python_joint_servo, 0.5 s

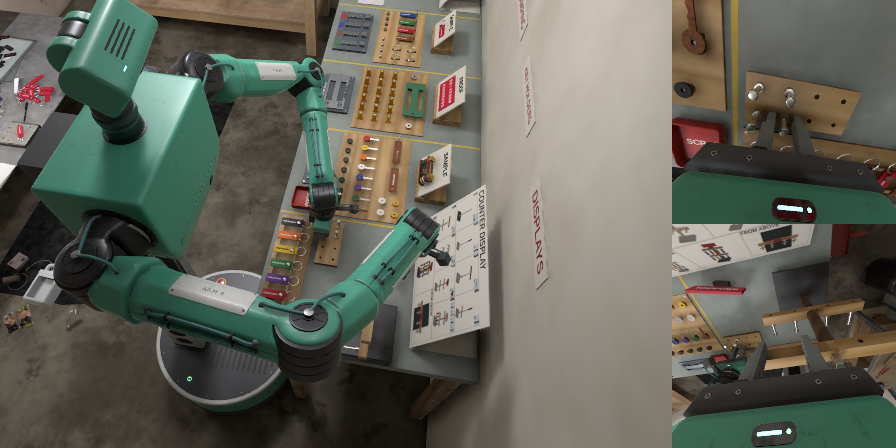R joints 98 12 -115 81 113 -75 -119, 588 -10 285, -21 0 -98, 1 -100 0, 50. L joints 44 48 -90 114 46 -73 -107, 388 207 35, 0 1 -100, 0 -100 -1, 24. Torso joints 830. Base. Camera 538 -515 1299, -8 51 -85, 99 17 1
right.servo_j([1.717, 0.214, -1.999, 1.420, 1.975, -1.301, -2.074])
right.gripper.move(0.050)
left.servo_j([0.771, 0.839, -1.574, 1.990, 0.807, -1.279, -1.869])
left.gripper.move(0.024)
torso.move(0.830)
base.move(0.000, 0.000, 0.000)

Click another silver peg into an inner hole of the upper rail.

left.servo_j([0.771, 0.841, -1.573, 1.991, 0.809, -1.278, -1.870])
left.gripper.move(0.000)
